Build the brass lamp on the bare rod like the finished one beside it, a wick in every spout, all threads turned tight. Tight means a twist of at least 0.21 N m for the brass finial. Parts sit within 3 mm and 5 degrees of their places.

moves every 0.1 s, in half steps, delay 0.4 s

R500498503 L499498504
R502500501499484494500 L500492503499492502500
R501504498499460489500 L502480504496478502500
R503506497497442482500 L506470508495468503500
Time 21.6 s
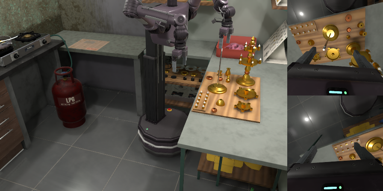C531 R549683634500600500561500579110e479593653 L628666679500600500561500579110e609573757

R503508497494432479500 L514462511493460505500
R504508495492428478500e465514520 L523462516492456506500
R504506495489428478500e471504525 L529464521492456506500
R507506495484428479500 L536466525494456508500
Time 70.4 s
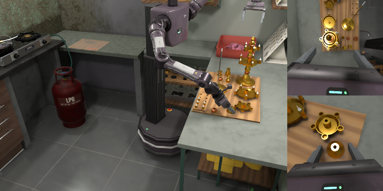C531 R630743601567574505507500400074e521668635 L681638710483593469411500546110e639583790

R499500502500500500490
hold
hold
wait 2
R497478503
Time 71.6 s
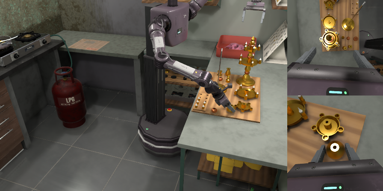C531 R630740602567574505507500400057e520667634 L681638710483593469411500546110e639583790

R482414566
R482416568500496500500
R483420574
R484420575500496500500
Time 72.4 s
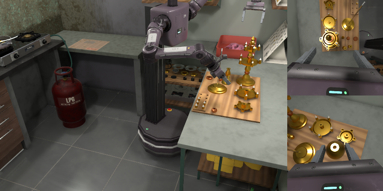C531 R623702625567574506509499400057e503655631 L681638710483593469411500546110e639583790

R489420576502494501500
R490420575500494500500e535474490
R490424569500494500500e527456489
R489438554500496500500e522454492
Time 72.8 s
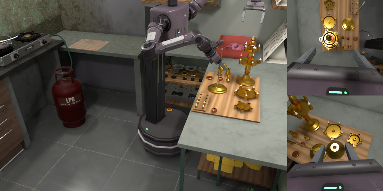C531 R620685641567574508512500401057e502651630 L681638710483593469411500546110e639583790

R492454538500496500500e517464496
R495476522e510480498
hold
R497498500
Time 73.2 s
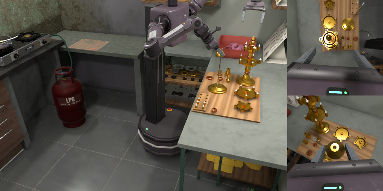C531 R618669657566574511516500401057e508645628 L681638710483593469411500546110e639583790

hold
hold
hold
R515494523e525488498
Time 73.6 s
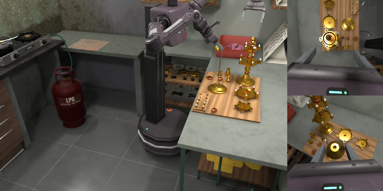C531 R617663662565575512518500402057e510639627 L681638710483593469411500546110e639584790

R528492541e542472496
R536496551e551472501
R533502548e552488499
R520510532e534500500
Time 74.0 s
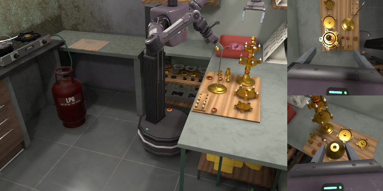C531 R617663662566575512518500402057e509639627 L681638710483593469411500546110e639583790

R505518512
R496522502
R493520499
R496510502
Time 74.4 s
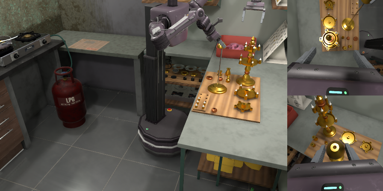C531 R624663671566575512518500402057e520635627 L681638710483593469411500546110e639583790

R499502502
hold
hold
hold
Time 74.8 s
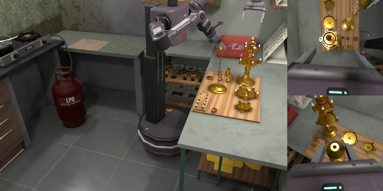C531 R625667672566574512518500402057e520636627 L680638710483593469411500546110e639583790

hold
R497496500
R497496500
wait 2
R497520500
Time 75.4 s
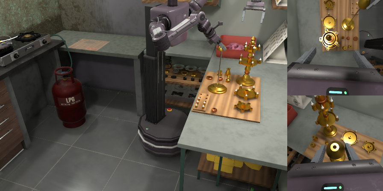C531 R625668672566575512518500402057e520637627 L681638710483593469411500546110e639583790

R497546500
R496572502
R497592503
R499604502
R497606500
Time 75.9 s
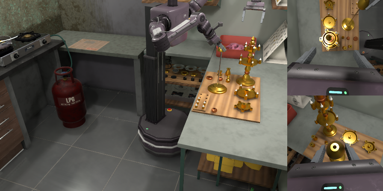C531 R625671672566575512518500402057e519637627 L681638710483593468411500546110e639583790

R496606502
R496608502
R497608500e491534508
R499606502e495536509
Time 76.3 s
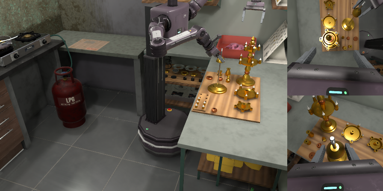C531 R625692672566575512518500402057e515646628 L681638710483593469411500546110e639583790

R499596502e498538512
R499586502e504534511
R499562502
R499540502501500498513
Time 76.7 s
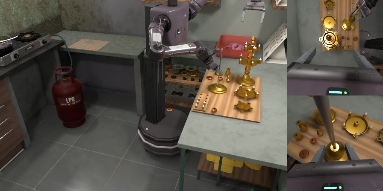C531 R625716672566575512518500402057e512655630 L681638710483593469411500546110e639583790

R499520502
R497508503
hold
hold
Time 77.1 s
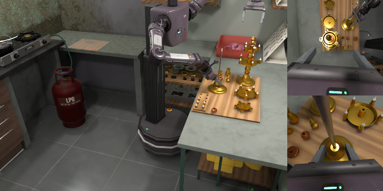C531 R625733672566574512518500402057e512662632 L681638710483593469411500546110e639583790

hold
hold
hold
hold
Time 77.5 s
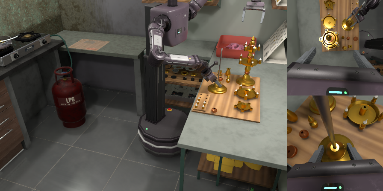C531 R625735672566574512518500402070e512663632 L681638710483593468411500546110e639583790

R486484499
R471470497500500500494
R466464500
R465468508500500500483
R470474530500502497500
R476482558501502496500
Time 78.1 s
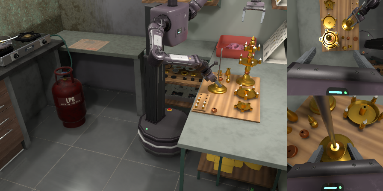C531 R624734672566574512518500402070e511663632 L681638710483593469411500546110e639583790

R492494582501498493500
R510502594501494493500
R532512594501492493500
R552518585501490493500
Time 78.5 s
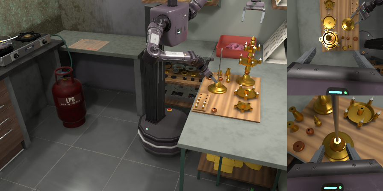C531 R617727674567573512517500402055e504659632 L680638710483593469411500546110e639583790

R565526569502488494500
R569530552502490494500e577532522
R556528533501494496500e562522520
R540522517500496497500e540518517
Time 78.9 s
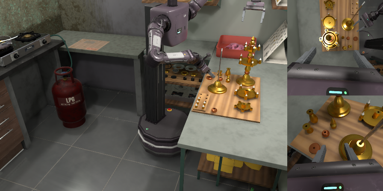C531 R619728693570570514521500402053e511667634 L680638710483593469411500546110e639583790

R518512507
hold
hold
hold
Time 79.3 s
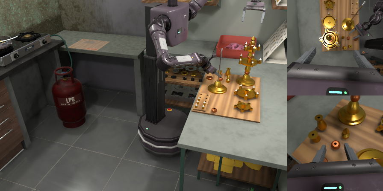C531 R634734705571567520527500404053e527675639 L681638710483593469411500546110e639583790

hold
hold
R500500500
hold
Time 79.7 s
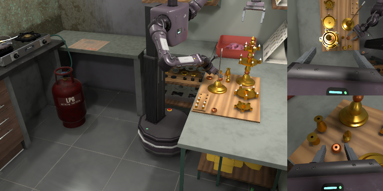C531 R636736706571567521528500404053e529676640 L681638710483593468411500546110e639583790

R498498499
R498498499
hold
hold
R503514503
